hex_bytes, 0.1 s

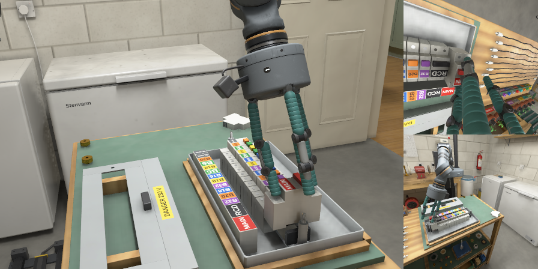R 128 301 497, 17 90 -39, 93 -28 -23, 53. Base. Camera 428, -2 40 92, 100 5 0

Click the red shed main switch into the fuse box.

80E7F781780780C802AA0800800800
